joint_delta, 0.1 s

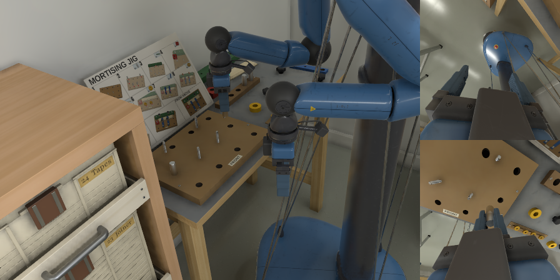R joints -23 -12 126 -1 -114 16, 324 -117 930, 0 -1 -100, 10 -99 1, 19. L joints 0 -51 145 0 -94 0, 139 216 925, 0 0 -100, 0 -100 0, 94. Torso joints 756. Base. Camera 137 976 1596, 18 -79 -58, -98 -15 -11

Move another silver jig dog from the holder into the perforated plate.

R390546441506514627491 L501500500500500499500 B500500500
